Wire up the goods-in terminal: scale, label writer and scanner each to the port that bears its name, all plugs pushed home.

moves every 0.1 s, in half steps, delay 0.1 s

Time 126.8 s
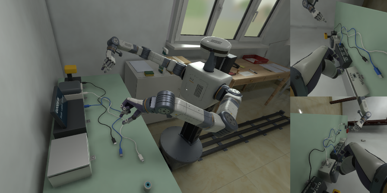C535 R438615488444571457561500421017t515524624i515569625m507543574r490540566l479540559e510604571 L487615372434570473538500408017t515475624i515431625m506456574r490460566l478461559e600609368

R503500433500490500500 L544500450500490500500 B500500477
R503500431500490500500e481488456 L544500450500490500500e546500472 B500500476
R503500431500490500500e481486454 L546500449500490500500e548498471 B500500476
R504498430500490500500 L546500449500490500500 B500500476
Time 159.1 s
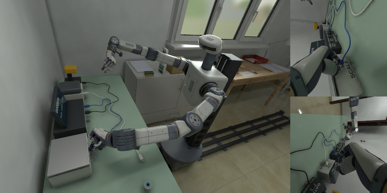C535 R439615487444571457561500421017t515524624i515569625m507543574r490540566l479540559e523597547 L455643351435572476535501406000t518463623i517441625m506455562r490457556l478458551e564617372

L502502499
L502502499
hold
L502500499
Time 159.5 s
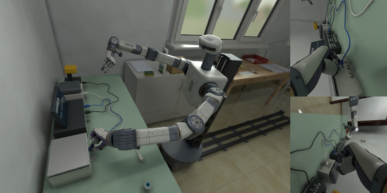C535 R438615487444571457561500421017t515524624i515569625m507543574r490540566l479540559e522597547 L456643351435572476535501406000t517463623i516441625m506455562r490457556l478458551e566618370

Lt503470486i506531484
Lt502478491i504524490
Lt501486495i503516494m500499499r499499499l500500499
Li503515494m500499500
Ll500499500
Lt501484494i502518493m500500501l500500501
Lt501492497i501509497
Lt500501500i501500500m500500499l500501500
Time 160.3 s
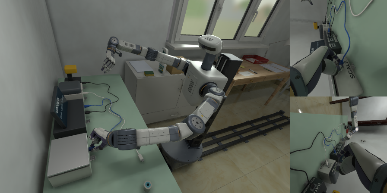C535 R438615487444571457561500421017t515524624i515569625m507543574r490540566l479540559e523597547 L456644351435572476535501406001t517463623i516440625m506454562r489456555l478458550e566618370

Lt500502500i501498500m500500499
Lt500504500i500496500
Lt500510500i500493500m500501503r500502502l501500501
Lt499509501i499492500m500501506r500501503l501502505
